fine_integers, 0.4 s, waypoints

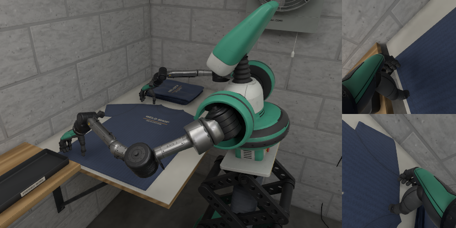R 684 -305 844, 0 -7 -100, 100 1 0, 69, tips 15 5 124, 21 88 126, 4 89 125, -12 90 122, -27 91 109. L 688 298 844, 0 7 -100, -100 1 0, 69, tips 15 -5 124, 21 -88 126, 4 -89 125, -12 -89 122, -27 -91 109. Base. Camera -143 984 1563, 40 -79 -47, -89 -46 1
68382,-30537,84378,21772,21926,-856,6866,1501,498,12425,2100,8845,12567,402,8884,12525,-1241,8950,12168,-2718,9076,10860,68802,29818,84416,-21815,21965,786,6859,1507,-510,12425,2093,-8846,12580,413,-8894,12534,-1237,-8900,12157,-2710,-9079,10859,0,0,0

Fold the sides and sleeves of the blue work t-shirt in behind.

68682,-30511,81678,21873,22011,-610,6884,1516,474,12407,2097,8846,12482,405,8905,12534,-1248,8962,12165,-2713,9088,10903,69090,29827,81634,-21869,21994,501,6914,1520,-481,12424,2092,-8841,12582,408,-8949,12526,-1241,-8883,12157,-2707,-9091,10901,-4,-1,1
